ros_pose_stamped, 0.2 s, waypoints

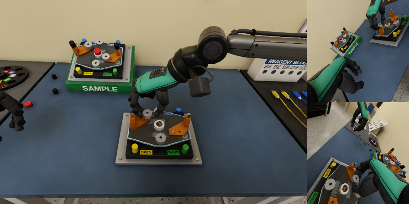R 442 -100 81, 2 2 -100, 43 90 2, 29, tips 14 25 124, 24 69 125, 6 69 126, -10 40 64, -22 40 57. L 428 205 109, 0 0 -100, -77 64 0, 21, tips 15 -28 125, 24 -65 126, 6 -64 126, -10 -40 66, -22 -39 60. Base. Head -16 32. Camera 176 -24 379, 69 -23 -69, -26 -96 6
right_pose: {position: {x: 0.4420, y: -0.1000, z: 0.0814}, orientation: {x: 0.221, y: 0.975, z: 0.010, w: 0.008}}
right_gripper: {position: 0.0293}
right_thumb: {thumb_x: 0.0145, thumb_y: 0.0249, thumb_z: 0.1244}
right_index: {index_x: 0.0239, index_y: 0.0693, index_z: 0.1252}
right_middle: {middle_x: 0.0060, middle_y: 0.0690, middle_z: 0.1257}
right_ring: {ring_x: -0.0101, ring_y: 0.0404, ring_z: 0.0639}
right_little: {little_x: -0.0220, little_y: 0.0399, little_z: 0.0567}
left_pose: {position: {x: 0.4280, y: 0.2047, z: 0.1094}, orientation: {x: 0.425, y: -0.905, z: -0.001, w: 0.001}}
left_gripper: {position: 0.0212}
left_thumb: {thumb_x: 0.0146, thumb_y: -0.0284, thumb_z: 0.1246}
left_index: {index_x: 0.0240, index_y: -0.0646, index_z: 0.1257}
left_middle: {middle_x: 0.0062, middle_y: -0.0645, middle_z: 0.1256}
left_ring: {ring_x: -0.0101, ring_y: -0.0400, ring_z: 0.0662}
left_little: {little_x: -0.0216, little_y: -0.0388, little_z: 0.0596}
base: {forward: 0.0000, left: 0.0000, turn_left: 0.000}
head: {pan: -0.273, tilt: 0.558}

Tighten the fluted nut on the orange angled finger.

right_pose: {position: {x: 0.4412, y: -0.0993, z: 0.0806}, orientation: {x: 0.138, y: 0.990, z: 0.014, w: 0.003}}
right_gripper: {position: 0.0283}
right_thumb: {thumb_x: 0.0147, thumb_y: 0.0254, thumb_z: 0.1245}
right_index: {index_x: 0.0239, index_y: 0.0684, index_z: 0.1252}
right_middle: {middle_x: 0.0060, middle_y: 0.0681, middle_z: 0.1257}
right_ring: {ring_x: -0.0101, ring_y: 0.0404, ring_z: 0.0658}
right_little: {little_x: -0.0216, little_y: 0.0397, little_z: 0.0583}
left_pose: {position: {x: 0.4279, y: 0.2045, z: 0.1084}, orientation: {x: 0.421, y: -0.907, z: -0.002, w: 0.001}}
left_gripper: {position: 0.0222}
left_thumb: {thumb_x: 0.0147, thumb_y: -0.0278, thumb_z: 0.1245}
left_ring: {ring_x: -0.0102, ring_y: -0.0402, ring_z: 0.0656}
left_little: {little_x: -0.0213, little_y: -0.0388, little_z: 0.0597}
base: {forward: 0.0001, left: -0.0002, turn_left: 0.000}
head: {pan: -0.275, tilt: 0.556}
